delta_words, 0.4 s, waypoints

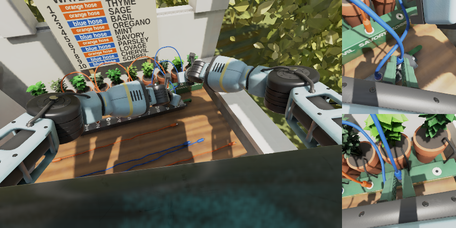R 63 514 624, -23 71 67, 95 1 31, 12. L 18 545 512, 31 72 62, 89 0 -45, 12. Base. Camera 619, 0 80 60, 100 0 0

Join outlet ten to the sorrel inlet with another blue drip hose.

R down 5 tipright 1 close 12 L down 6 near 1 close 12 B500500500
